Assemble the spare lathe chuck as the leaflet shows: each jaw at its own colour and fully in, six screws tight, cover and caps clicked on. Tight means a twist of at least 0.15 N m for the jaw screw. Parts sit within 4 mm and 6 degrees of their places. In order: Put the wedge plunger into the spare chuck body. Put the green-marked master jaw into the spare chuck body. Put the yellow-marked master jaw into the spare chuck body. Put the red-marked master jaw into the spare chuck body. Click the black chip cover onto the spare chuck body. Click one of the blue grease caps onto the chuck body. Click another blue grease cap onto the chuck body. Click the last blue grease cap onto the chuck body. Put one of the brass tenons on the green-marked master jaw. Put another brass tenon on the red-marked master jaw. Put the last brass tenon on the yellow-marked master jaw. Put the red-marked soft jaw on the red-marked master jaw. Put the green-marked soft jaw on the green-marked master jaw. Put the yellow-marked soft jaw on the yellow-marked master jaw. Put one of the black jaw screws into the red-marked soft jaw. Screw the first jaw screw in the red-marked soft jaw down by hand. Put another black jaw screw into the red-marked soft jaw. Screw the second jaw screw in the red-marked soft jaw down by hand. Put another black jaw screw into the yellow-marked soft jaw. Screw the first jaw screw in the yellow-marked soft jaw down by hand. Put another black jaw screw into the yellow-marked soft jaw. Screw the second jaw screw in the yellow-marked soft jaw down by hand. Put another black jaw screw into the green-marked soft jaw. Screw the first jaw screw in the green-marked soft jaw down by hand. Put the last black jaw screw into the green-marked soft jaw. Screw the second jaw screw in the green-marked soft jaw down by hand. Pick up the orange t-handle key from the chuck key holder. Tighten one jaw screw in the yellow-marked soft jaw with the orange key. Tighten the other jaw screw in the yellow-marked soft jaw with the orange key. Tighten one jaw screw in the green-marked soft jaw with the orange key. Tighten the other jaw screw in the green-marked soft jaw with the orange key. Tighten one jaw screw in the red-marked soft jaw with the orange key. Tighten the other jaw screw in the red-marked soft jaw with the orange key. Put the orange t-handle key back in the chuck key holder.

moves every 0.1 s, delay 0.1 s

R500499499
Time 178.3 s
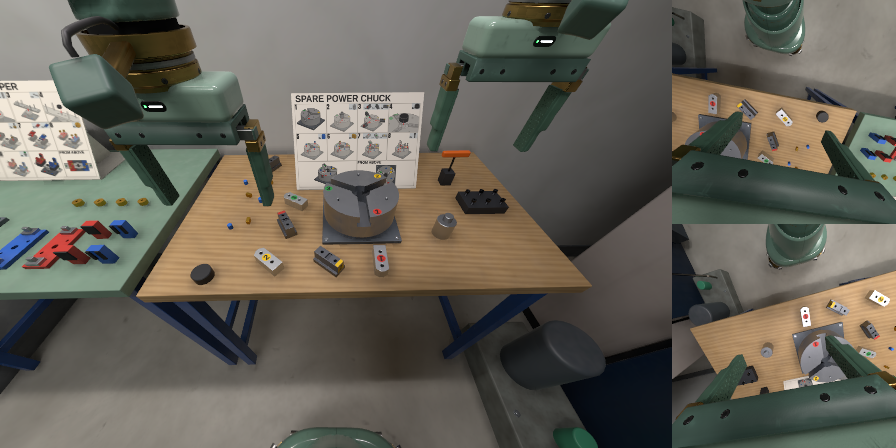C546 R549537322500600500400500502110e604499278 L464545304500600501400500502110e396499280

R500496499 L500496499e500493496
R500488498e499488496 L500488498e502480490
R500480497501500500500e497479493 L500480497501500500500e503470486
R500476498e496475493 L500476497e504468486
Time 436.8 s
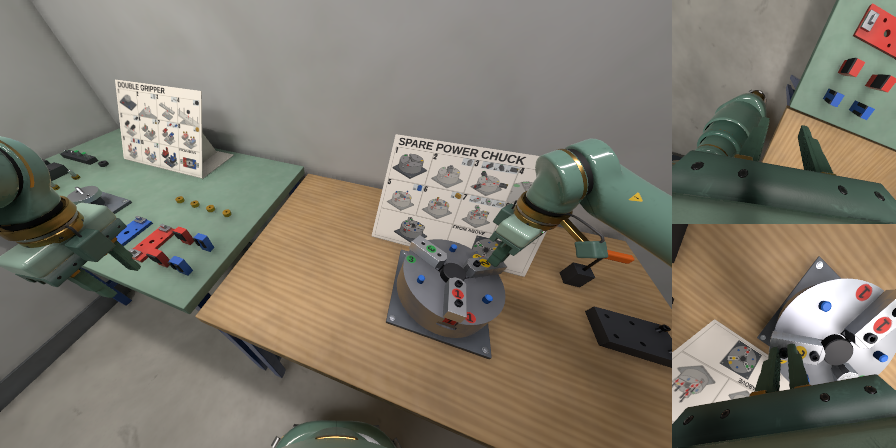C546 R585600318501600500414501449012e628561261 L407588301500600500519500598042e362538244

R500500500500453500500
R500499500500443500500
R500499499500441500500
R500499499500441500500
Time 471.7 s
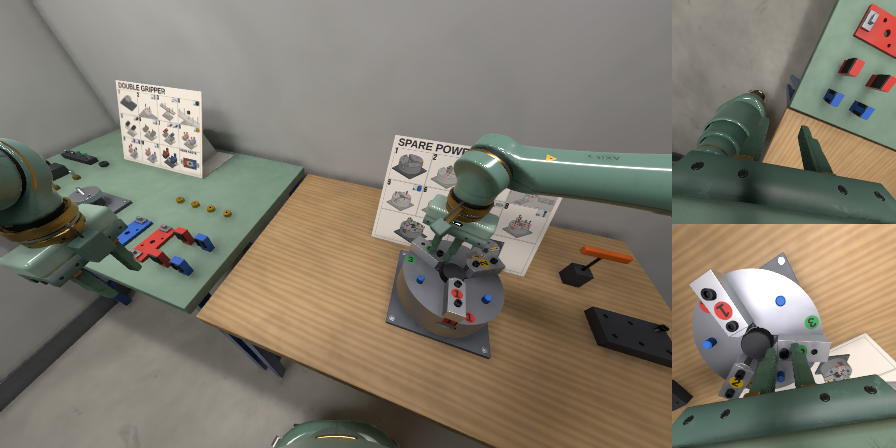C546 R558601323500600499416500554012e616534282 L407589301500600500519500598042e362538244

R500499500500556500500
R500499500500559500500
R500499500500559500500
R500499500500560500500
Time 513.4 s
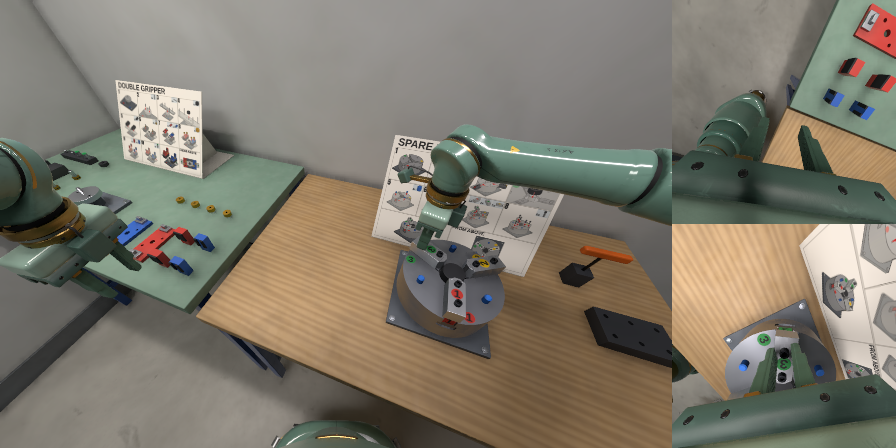C546 R551601331500600500544500590020e609538289 L407589301500600500519500598042e362538244

R500499500500441500500
R500499500500441500500
R500500500500440500500
R500500499500440500500
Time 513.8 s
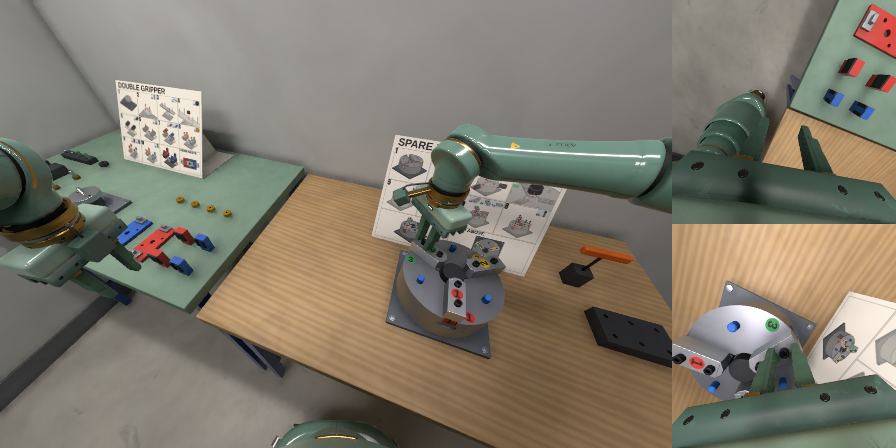C546 R551601331500600500459500591020e609534289 L407589301500600500519500598042e362538244

R500499499500448500480
R500499500500490500500
R500500500500535500500
R500500500500556500500
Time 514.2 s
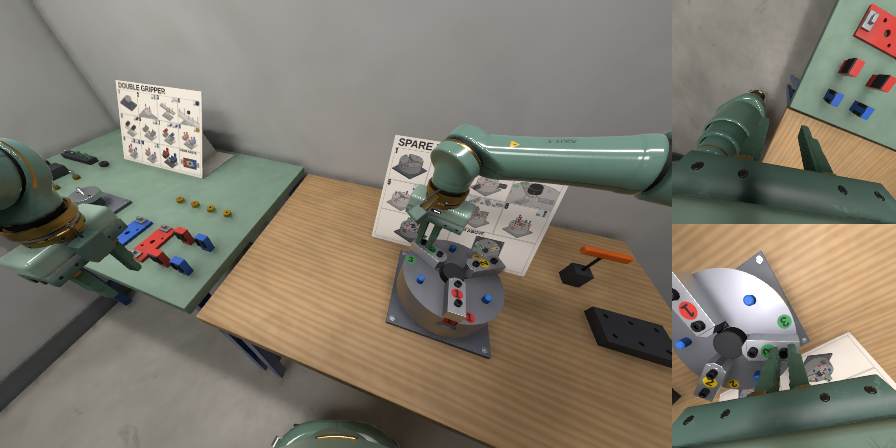C546 R551601331501600500426501568012e608531289 L407589301500600500519500598042e362538244

R500500499500560500500
R501500499500561500500
R500500499500559500500
R500500499500559500500
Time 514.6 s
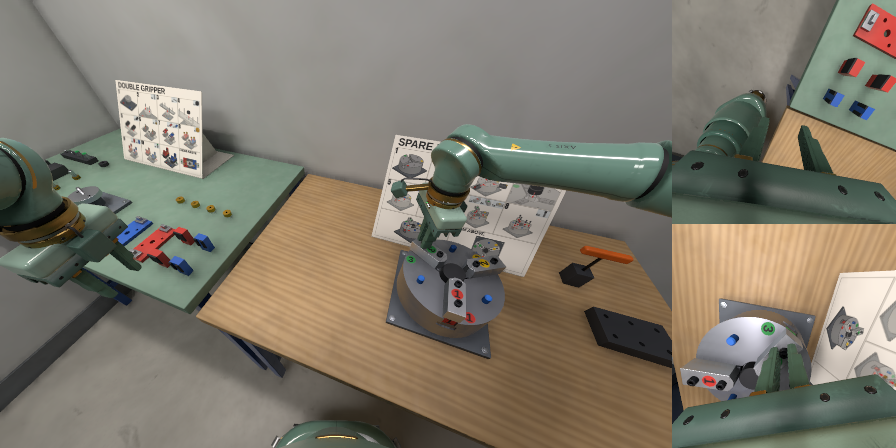C546 R551601331500600500507500600012e609535289 L407589301500600500519500598042e362538244

R500500499500560500500
R500500499500560500500
R500500499500560500500
R500500499500560500500
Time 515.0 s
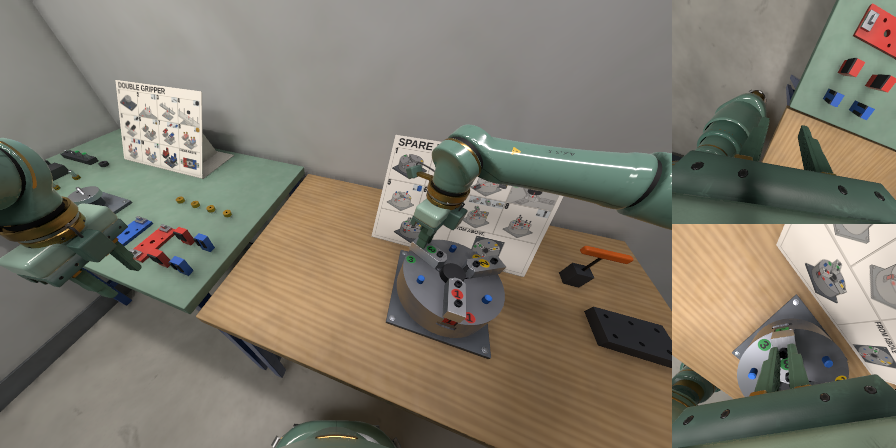C546 R551601331500600500583500556012e609540288 L407589301500600500519500598042e362538244

R500500499500558500500
R500500499500559500500
R500500499500559500500
R500499499500560500500
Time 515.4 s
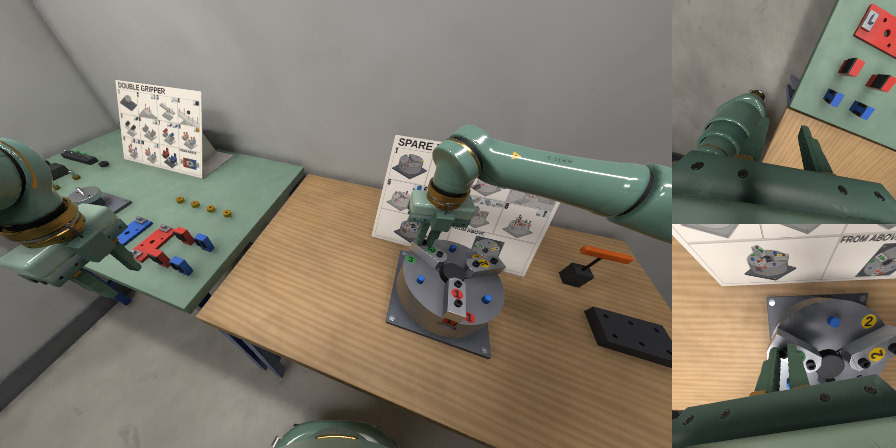C546 R551601331500600500596501471012e610544288 L407589301500600500519500598042e362538244

R500499499500559500500e499516499
R500499499500559500500
R500499500500559500500
R500499500500560500500
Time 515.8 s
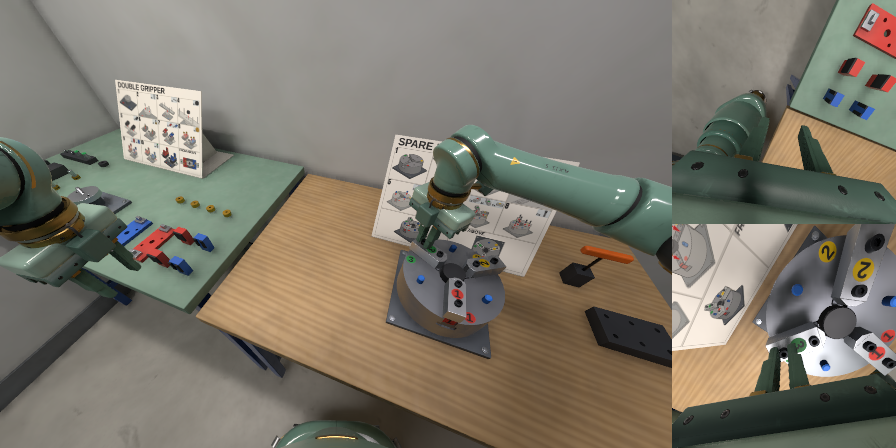C546 R551601331500600501537501407012e609550287 L407589301500600500519500598042e362538244

R499499500500559500500
R500499500500560500500
R500499500500555500500
R500499500501534500500
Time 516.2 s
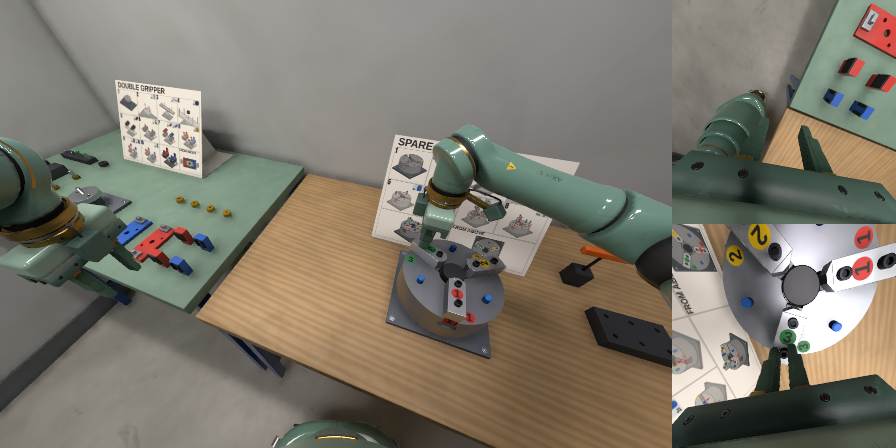C546 R551601331500600500451500413012e608556287 L407589301500600500519500598042e362538244

R500499500501512500500
hold
hold
R500499500500475500515
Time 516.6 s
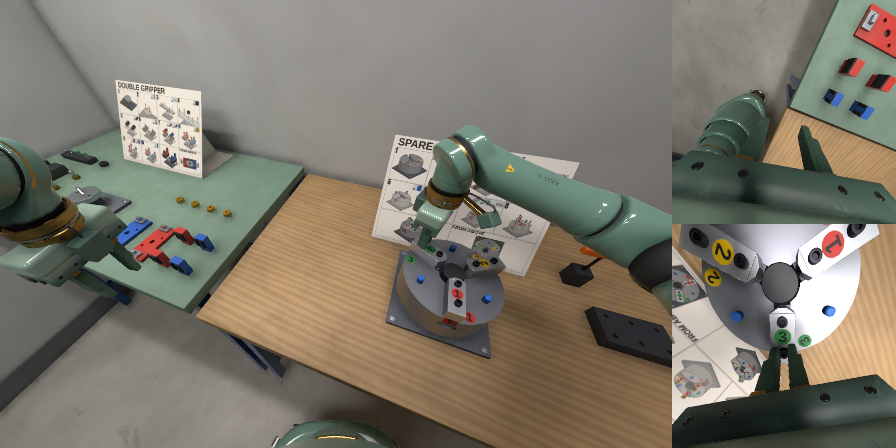C546 R551601331501600500435501424012e607558287 L407589301500600500519500598042e362538244

R500499500500450500508
R500500499500441500500
R500500499500441500500
R500499499500440500500
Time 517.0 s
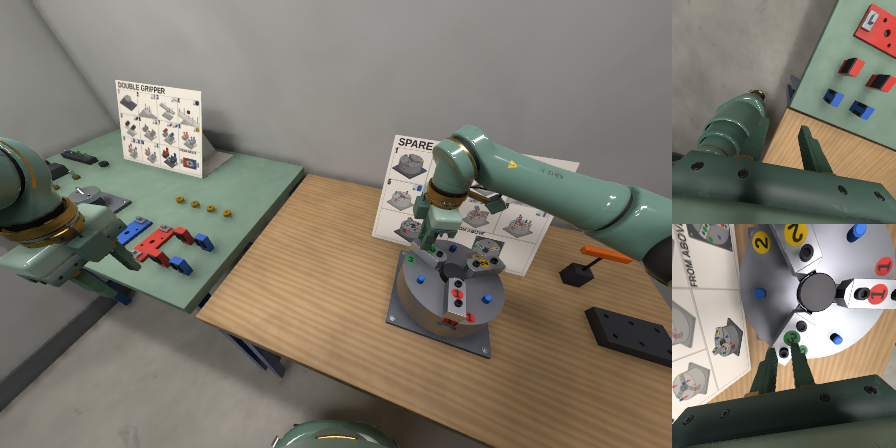C546 R551601331500600501499501400020e608554287 L407589301500600500519500598042e362538244

R500499500500441500500
R500499500500441500500
R500499499500440500500
R500499499500441501500
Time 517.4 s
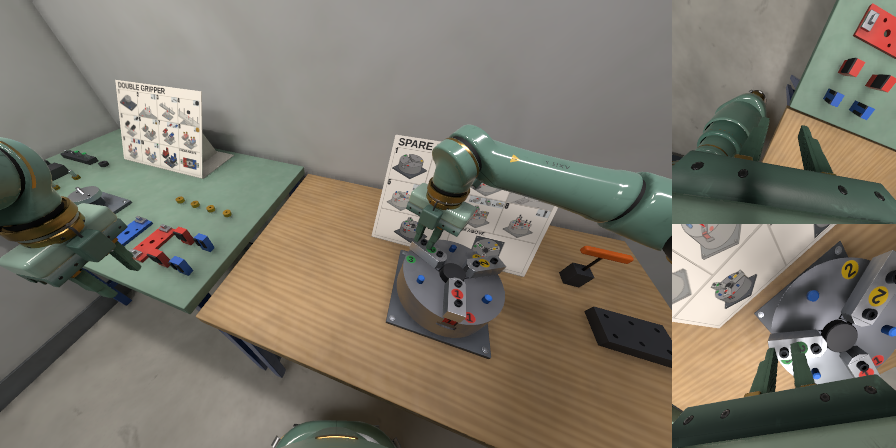C546 R551601331500600500578500437020e609548288 L407589301500600500519500598042e362538244

R500500499500441501500
R500500499500441500500
R500499499500441500500
R500499500500441500500
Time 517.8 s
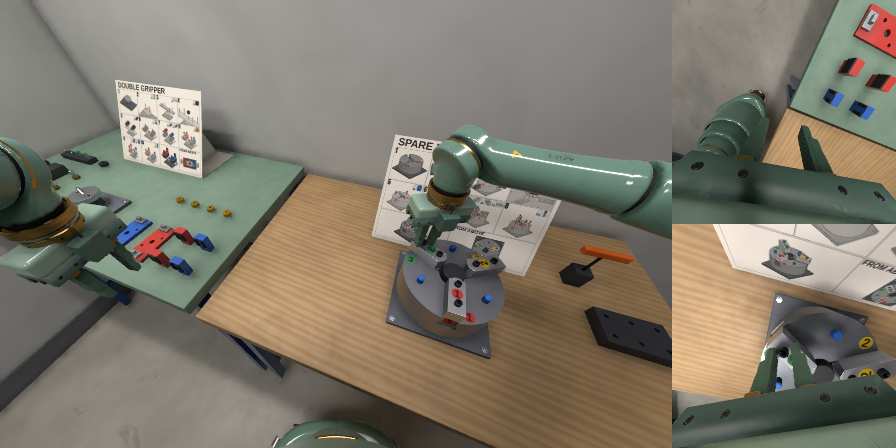C546 R551601331499600500598501521020e610543288 L407589301500600500519500598042e362538244

R501499500500441500500
R501499500500441500500
R500499499500440500500
R500500499500441500500
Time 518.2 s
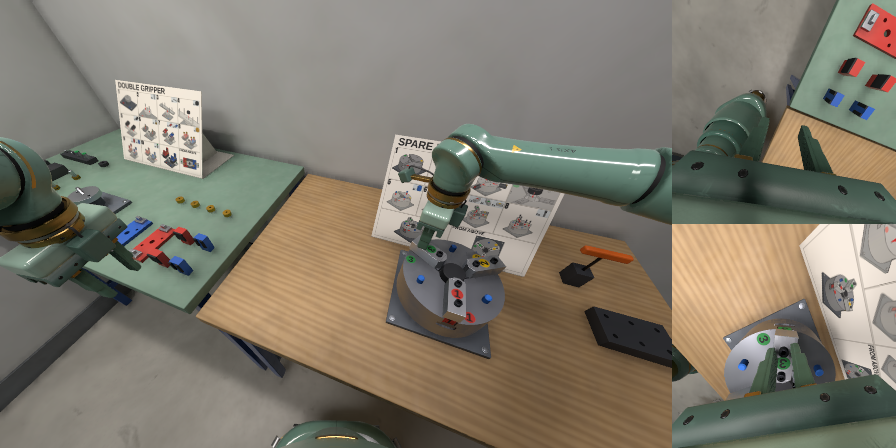C546 R551600331500600500544500590020e609538288 L407589301500600500519500598042e362538244

R500500500500442500500
R500499500500440500500
R500499499500440500500
R500499499499441500500
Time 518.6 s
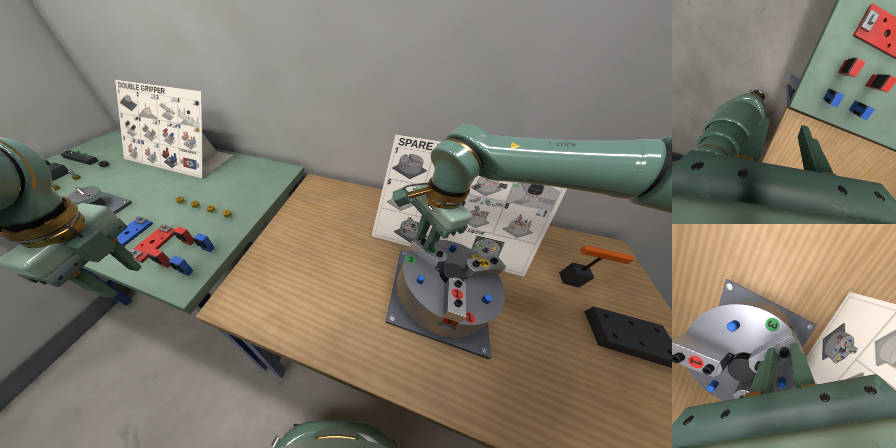C546 R551600331501600500468500595020e608534289 L407589301500600500519500598042e362538244

R500499500499450500480
R500500500500491500500
R500499499500535500500
R501500499500556500500
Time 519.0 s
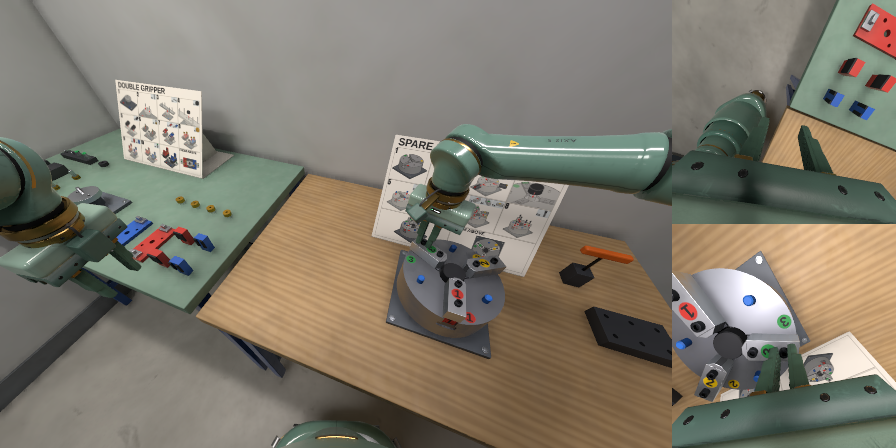C546 R551600331501600500426501568012e608531289 L407589301500600500519500598042e362538244

R501500500500560500500
R500499499500559500500
R500499499500559500500
R500500499500559500500
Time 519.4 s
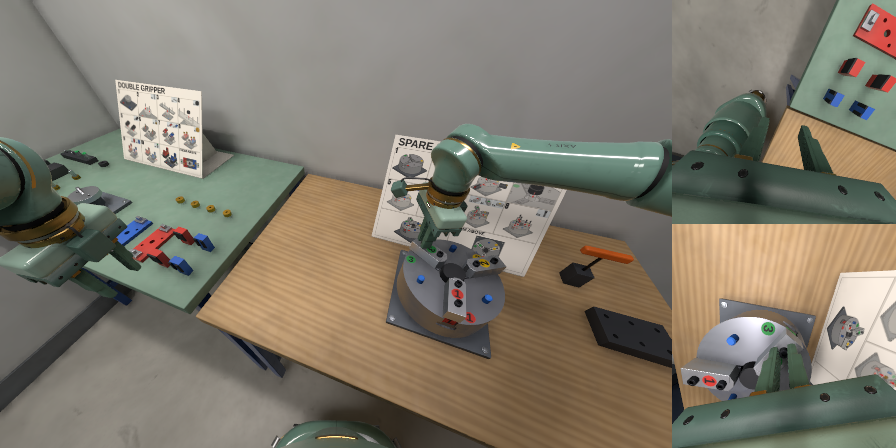C546 R551600331500600499507501600012e609535289 L407589301500600500519500598042e362538244

R500499499500559499500
R500499499500560500500
R500499499500560500500
R500499499500559500500
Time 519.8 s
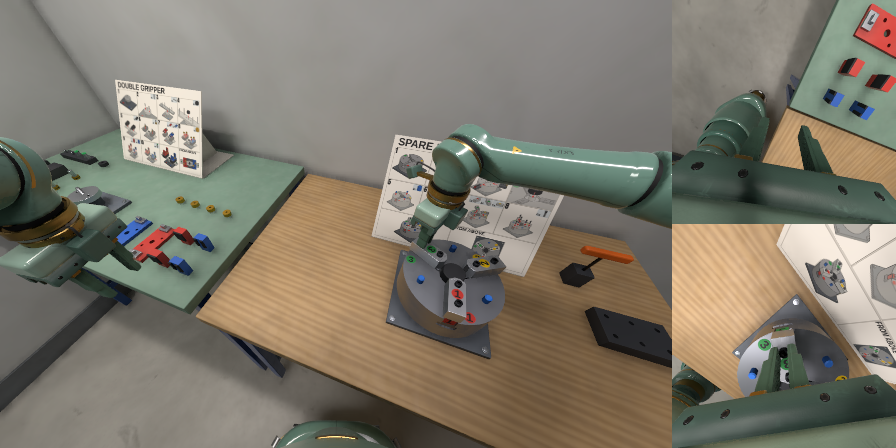C546 R551601331499600500582501557012e609539288 L407589301500600500519500598042e362538244

R500499499500558500500
R500499499500559500500
R500499499500560500500
R500499499500559500500
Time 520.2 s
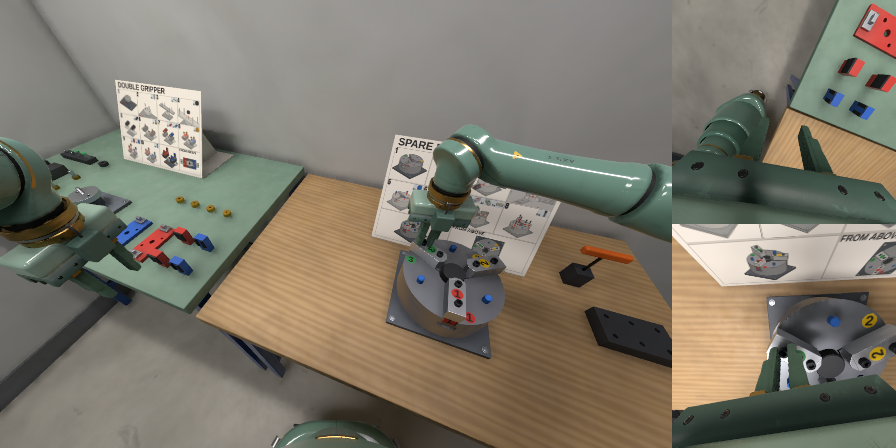C546 R551601331499600500596501472012e610544288 L407589301500600500519500598042e362538244

R500499500500559500500
R500499500500560500500e497516500
R500499500500560500500
R500499499500559500500
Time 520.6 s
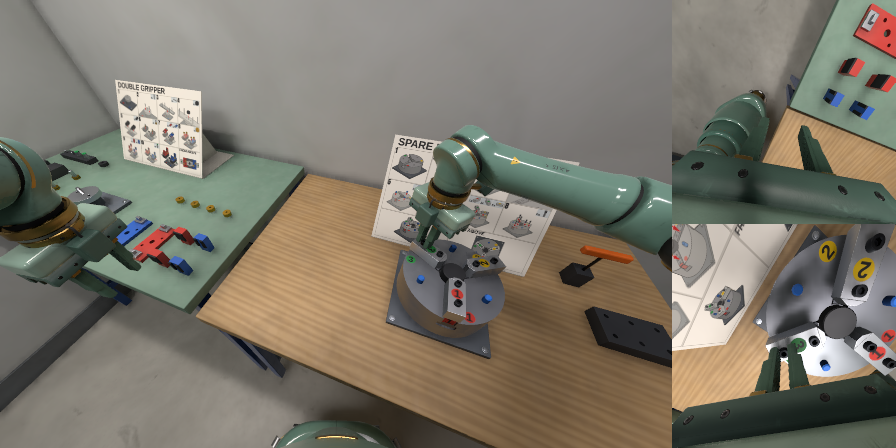C546 R551601331500600501548501412012e609550287 L407589301500600500519500598042e362538244

R500499500500558500500
R500499500500559500500
R500499500500555500500
R500499500500535500500
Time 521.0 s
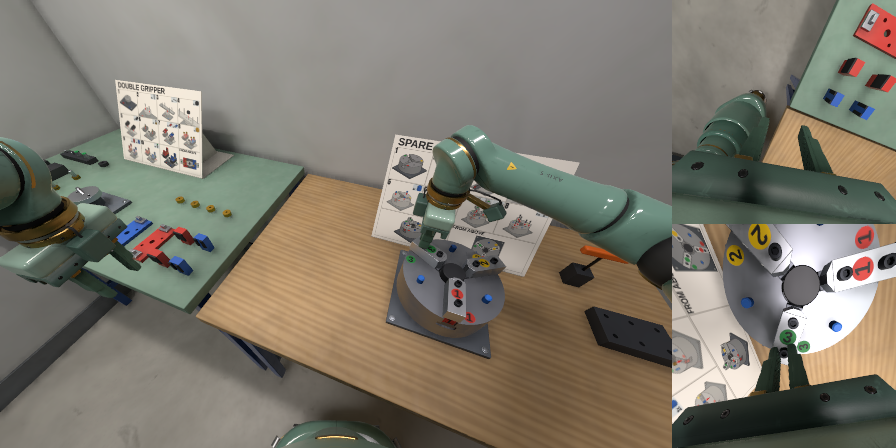C546 R551601331501600500452501412012e608556287 L407589301500600500519500598042e362538244

hold
hold
hold
R500499500500500500514
R500499500500500500509
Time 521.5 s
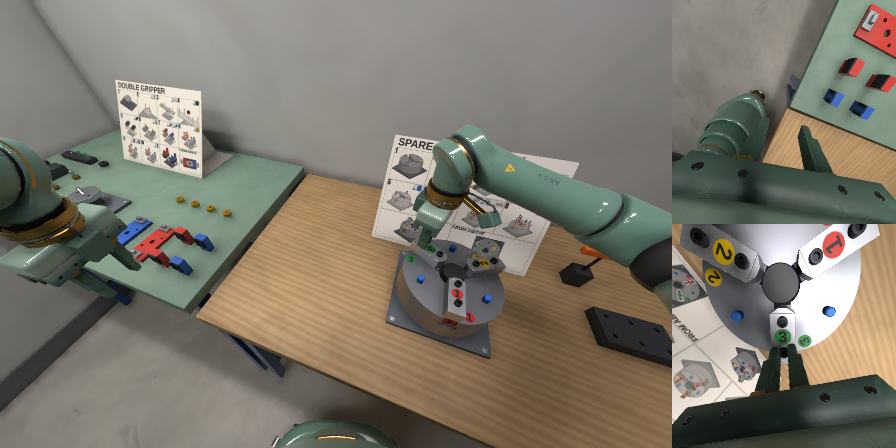C546 R551601331501600500435501424012e607558287 L407589301500600500519500598042e362538244

hold
hold
R501492499
R502477499500499500500
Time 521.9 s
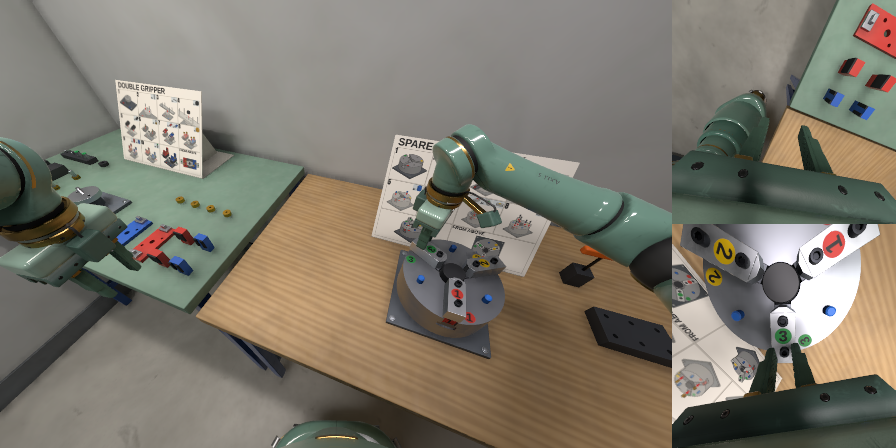C546 R551601331501600500435501424021e607557287 L407589301500600500519500598042e362538244

R515475499500492501500
R536487498500481501500
R552499497500473500540
R556503497500471500540
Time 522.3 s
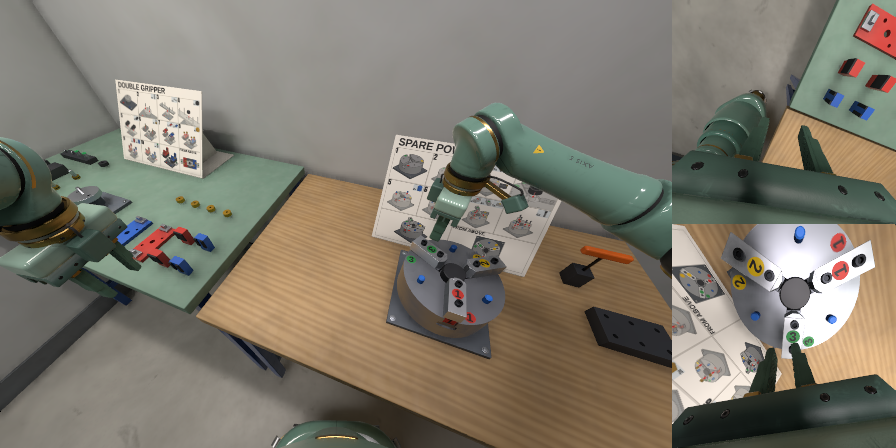C546 R559593331500600501446500416021e613552284 L407589301500600500519500598042e363538244

R556503497500471500540
R556503497500471500540
R555503497499471499522
R556503497500470499500
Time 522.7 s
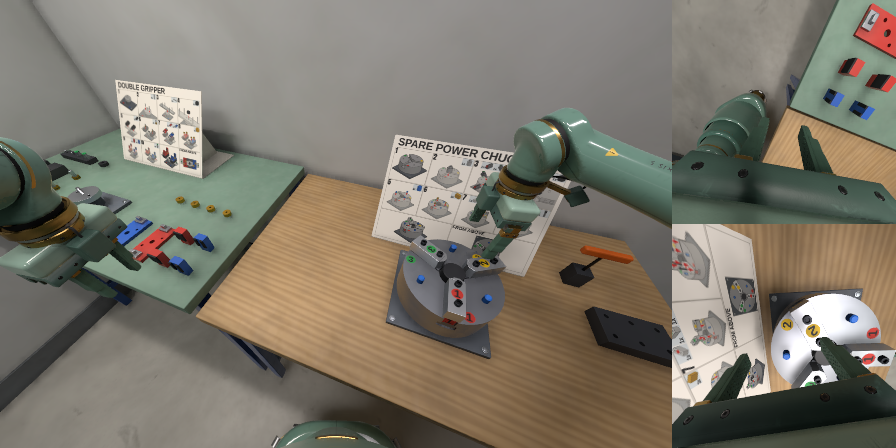C546 R583594329499600501487500401101e625548270 L407589301500600500519500598042e362538244

R556503497500470500500
R556503497500471500500
R555503497500471499500
R555503497500471499500
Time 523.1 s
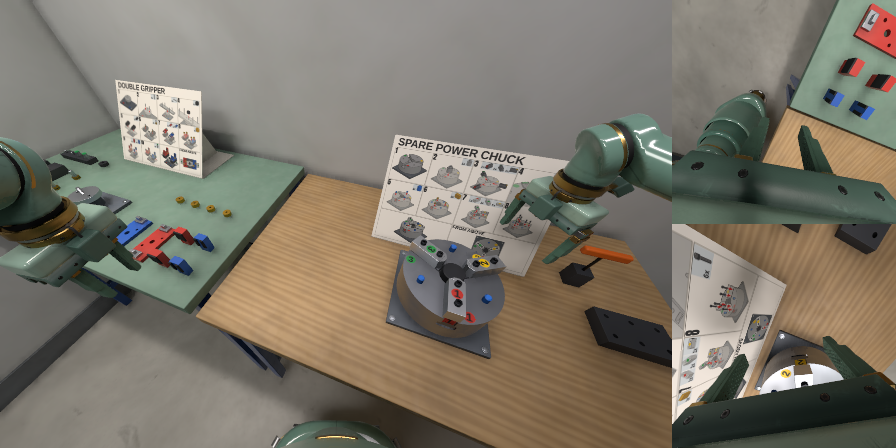C546 R607596328499600500532500405104e631544260 L407589301500600500519500598042e362538244

R555503497500471499500
R556503497500471499500
R555503498500471500500
R555503498500470500500
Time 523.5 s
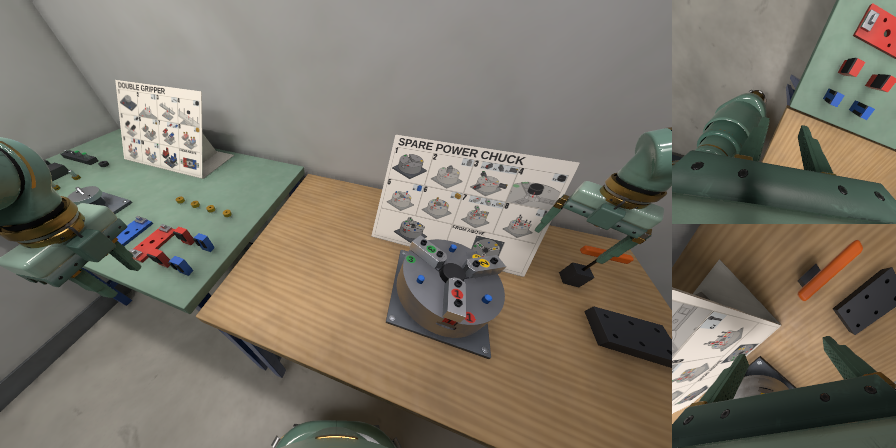C546 R632597327499600499569500428104e634543254 L407589301500600500519500598042e362538244

R551502498500473499500
R542502498501478499500
R527501499501485499500
R512500500500493499500
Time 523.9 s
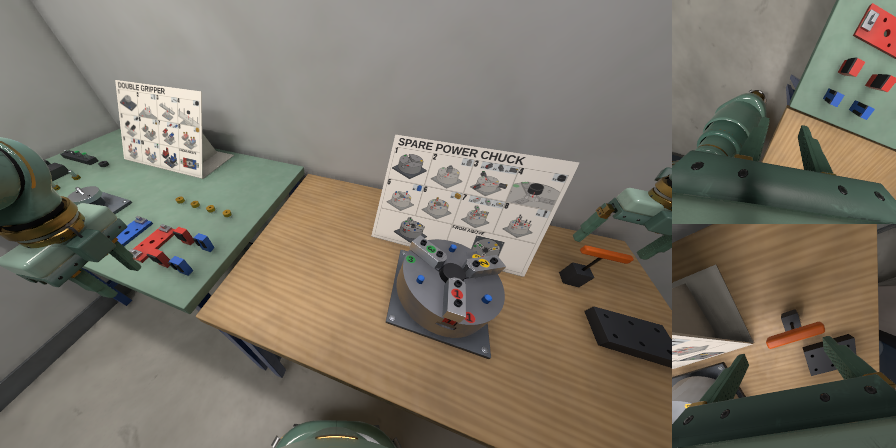C546 R653599325499600500591501460104e633542256 L407589301500600500519500598042e362538244

hold
hold
hold
hold
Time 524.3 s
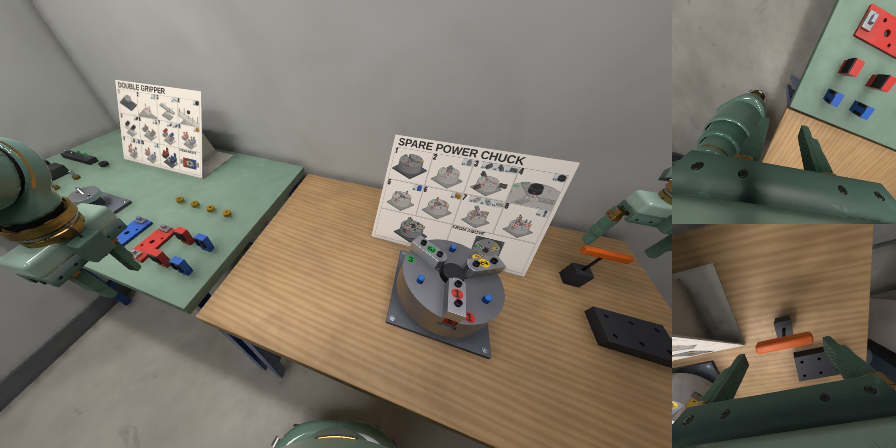C546 R656599325500600499594500465104e632542257 L407589301500600500519500598042e362538244

hold
R499499500
hold
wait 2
R500508500
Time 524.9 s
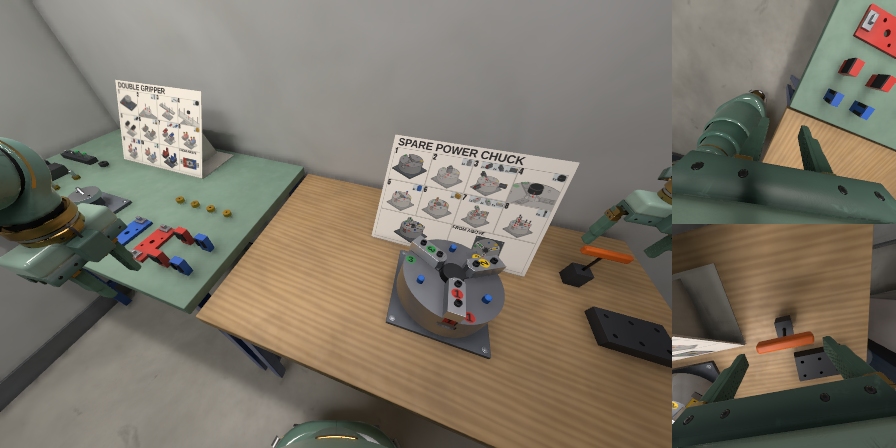C546 R656599326500600499594500465104e632542257 L407589301500600500519500598042e362538244

R501516501
R501519500
R501517500501500500500
R500516499
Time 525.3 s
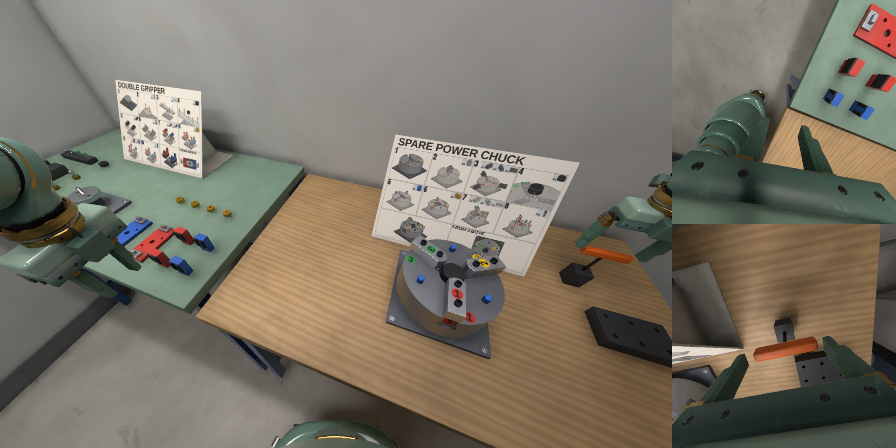C546 R656604326500600499594500465104e632544258 L407589301500600500519500598042e362538244

R500516499
R500516500
R500515500
R500509499
